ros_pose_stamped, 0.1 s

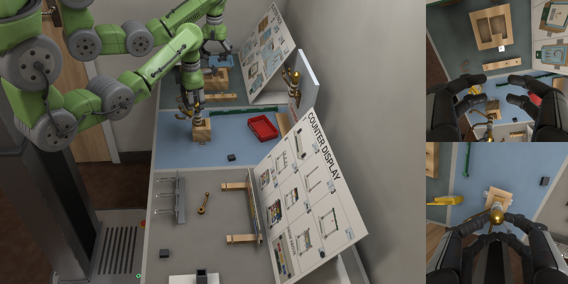R 399 146 151, 0 0 -100, 35 -94 0, 21, tips 18 -19 146, 18 18 146, -18 6 142, -18 -6 142. L 485 386 190, 0 0 -100, 98 -20 0, 31, tips 18 24 130, 18 -24 131, -18 -24 131, -18 24 131. Base. Camera 423 -817 887, 3 72 -69, 100 -5 0
right_pose: {position: {x: 0.3987, y: 0.1456, z: 0.1513}, orientation: {x: -0.984, y: -0.177, z: 0.001, w: 0.001}}
right_gripper: {position: 0.0209}
right_thumb: {thumb_x: 0.0182, thumb_y: -0.0186, thumb_z: 0.1463}
right_index: {index_x: 0.0184, index_y: 0.0183, index_z: 0.1463}
right_middle: {middle_x: -0.0184, middle_y: 0.0057, middle_z: 0.1417}
right_ring: {ring_x: -0.0184, ring_y: -0.0057, ring_z: 0.1417}
left_pose: {position: {x: 0.4848, y: 0.3857, z: 0.1897}, orientation: {x: -0.773, y: -0.634, z: 0.002, w: 0.001}}
left_gripper: {position: 0.0315}
left_thumb: {thumb_x: 0.0184, thumb_y: 0.0236, thumb_z: 0.1304}
left_index: {index_x: 0.0184, index_y: -0.0239, index_z: 0.1306}
left_middle: {middle_x: -0.0184, middle_y: -0.0239, middle_z: 0.1306}
left_ring: {ring_x: -0.0184, ring_y: 0.0239, ring_z: 0.1306}
base: {forward: 0.0000, left: 0.0000, turn_left: 0.000}

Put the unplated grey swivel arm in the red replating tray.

right_pose: {position: {x: 0.3983, y: 0.1460, z: 0.1572}, orientation: {x: -0.984, y: -0.176, z: 0.001, w: 0.001}}
right_gripper: {position: 0.0061}
right_thumb: {thumb_x: 0.0181, thumb_y: -0.0018, thumb_z: 0.1397}
right_index: {index_x: 0.0184, index_y: -0.0054, index_z: 0.1358}
right_middle: {middle_x: -0.0184, middle_y: -0.0034, middle_z: 0.1363}
right_ring: {ring_x: -0.0184, ring_y: 0.0034, ring_z: 0.1363}
left_pose: {position: {x: 0.4847, y: 0.3856, z: 0.1897}, orientation: {x: -0.773, y: -0.634, z: 0.002, w: 0.001}}
left_gripper: {position: 0.0318}
left_thumb: {thumb_x: 0.0184, thumb_y: 0.0230, thumb_z: 0.1298}
left_index: {index_x: 0.0184, index_y: -0.0242, index_z: 0.1308}
left_middle: {middle_x: -0.0184, middle_y: -0.0242, middle_z: 0.1308}
left_ring: {ring_x: -0.0184, ring_y: 0.0242, ring_z: 0.1308}
base: {forward: 0.0001, left: 0.0000, turn_left: 0.000}
